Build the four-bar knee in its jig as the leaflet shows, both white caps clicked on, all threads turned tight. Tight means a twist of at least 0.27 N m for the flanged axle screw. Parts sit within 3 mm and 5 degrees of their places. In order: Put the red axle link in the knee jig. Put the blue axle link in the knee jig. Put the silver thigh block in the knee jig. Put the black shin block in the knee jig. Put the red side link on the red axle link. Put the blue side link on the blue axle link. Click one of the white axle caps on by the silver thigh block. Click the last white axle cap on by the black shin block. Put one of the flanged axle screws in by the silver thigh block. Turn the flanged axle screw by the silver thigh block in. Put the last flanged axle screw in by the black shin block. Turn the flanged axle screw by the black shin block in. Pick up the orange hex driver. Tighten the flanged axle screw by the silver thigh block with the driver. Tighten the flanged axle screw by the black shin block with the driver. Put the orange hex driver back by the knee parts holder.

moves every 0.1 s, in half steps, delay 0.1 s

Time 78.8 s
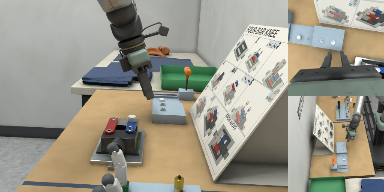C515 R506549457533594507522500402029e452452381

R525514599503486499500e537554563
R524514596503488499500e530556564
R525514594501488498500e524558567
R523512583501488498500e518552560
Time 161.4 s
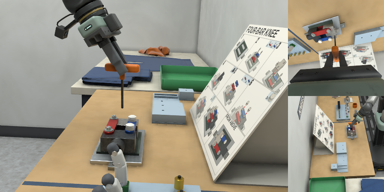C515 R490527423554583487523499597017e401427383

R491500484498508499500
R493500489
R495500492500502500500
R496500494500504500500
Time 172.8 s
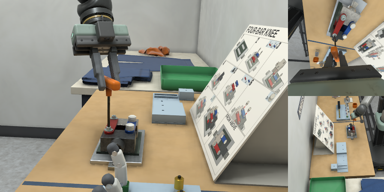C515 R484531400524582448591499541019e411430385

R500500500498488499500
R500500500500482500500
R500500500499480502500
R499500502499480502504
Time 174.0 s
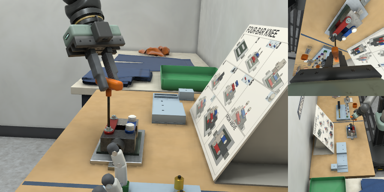C515 R484531400536582455578500563017e405428383

R500494500
R500490500
hold
R500498500
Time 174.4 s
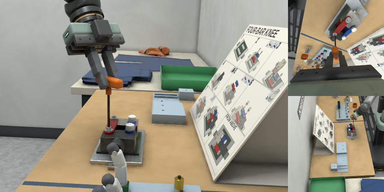C515 R484529400537582455577500564017e404428383

hold
hold
R503480510500494500490
R511462523500488500500
R527472553502474501500
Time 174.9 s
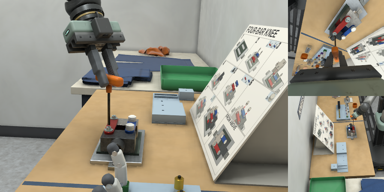C515 R485528400537582456576500565017e403428383

R545492585500458500500
R552504600500450500500
R553508605500448500500
R553508605501448498500
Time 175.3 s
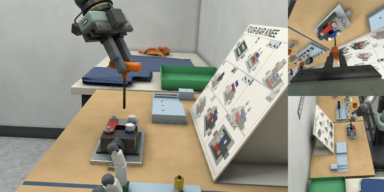C515 R493524417548582468555501583017e407429385

R550510606501448498500e549516516
R550510606502446501500
R553510605502446501500
R550508608501448498500
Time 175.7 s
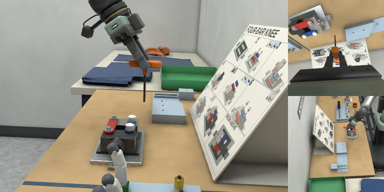C515 R505527440556582489518501598017e418433390

R548510607501448498500
R547510605502448501500e568536512
R547508605502448501500e576544507
R547508603503448499500e580552508
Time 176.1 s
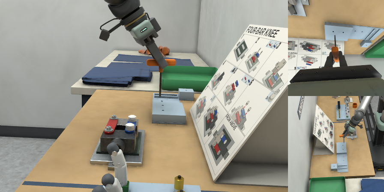C515 R514528461557582509483501599017e432440394

R547510605501448498500e584564510
R547510605500448500500e587576513
R546510607502446501500e587590517
R545508604503448499500e582602526
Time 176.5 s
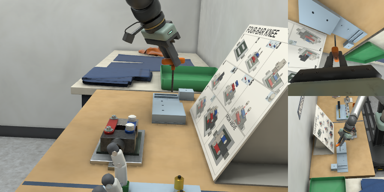C515 R524530484549582530447501585017e450454397

R542508599503450499500
R535508583502456501500
R530508564501466498500
R521504546501476498500
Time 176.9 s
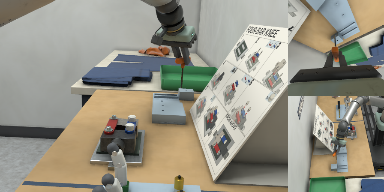C515 R533532506533582546418500558017e465477406

R513504533500484500500
R508502520502490501500
R505500515501494498500
R505500508501496498500
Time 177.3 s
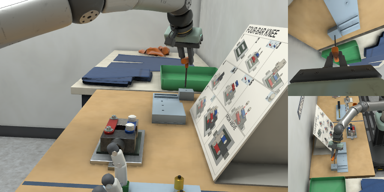C515 R537533516524582552410500543017e466489415

R502502507500496500500
R502500505
R502498507500498500500
hold
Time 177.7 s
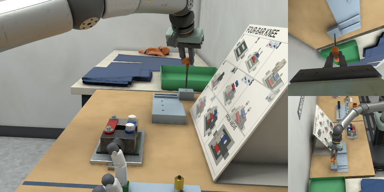C515 R538534518523582553408500540017e466492419

hold
hold
hold
hold
R501508498
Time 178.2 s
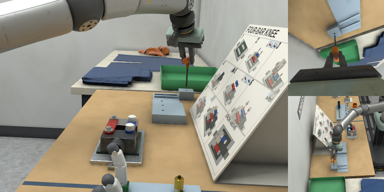C515 R538533518523582553408500539017e465492420

R501516498503500499500
R500516500
R501510498
R500508500
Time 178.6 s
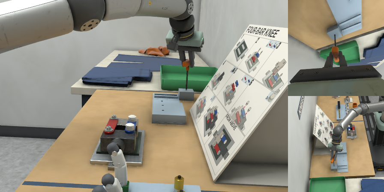C515 R538536518523581554408500539017e466492418

R500508500
hold
R500502500
hold
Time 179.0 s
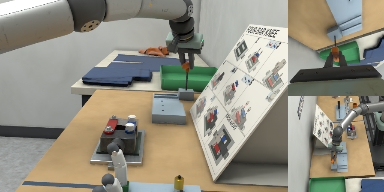C515 R538538518523581554408500539017e467493417

hold
R500514500
R500528500
R500526500
R500516500500500500513
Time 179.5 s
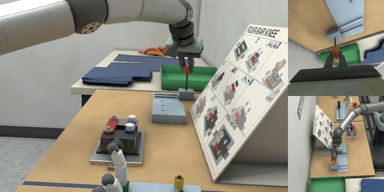C515 R538542518523581554408500539017e467493417

R501508498
hold
hold
hold
hold
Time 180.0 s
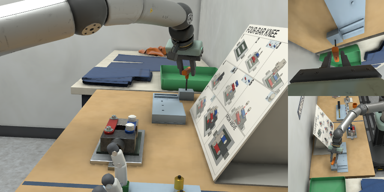C515 R539543518523581554408500539030e468494416

R500480500
R496458499500500500540
R485438488500500500540
R473432475500498500540
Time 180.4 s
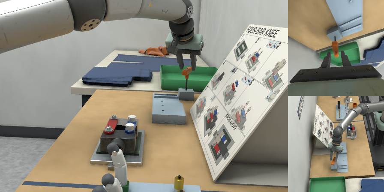C515 R538537518523581554408500539048e467492417

R461432462500500500540e497430433
R450444456500500500538e494428425
R457456461
R468468471
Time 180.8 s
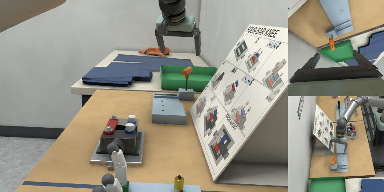C515 R530524510524581554408501539110e466477404

R479480482
R484486486
R491492490
R495494496
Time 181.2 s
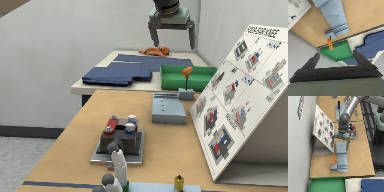C515 R524519505523581554408501539110e463470397

R498496499
R499498497
hold
hold
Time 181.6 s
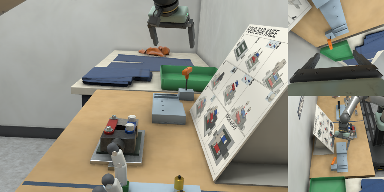C515 R524518505523581554408501539110e463469396

hold
hold
hold
hold
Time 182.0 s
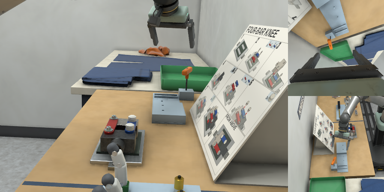C515 R524518505523581554408501539110e463469396

hold
hold
hold
hold
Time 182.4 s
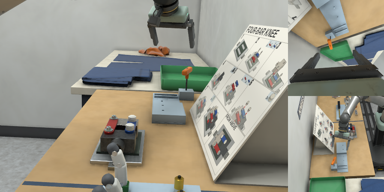C515 R524518505523581554408501539110e463469396

done
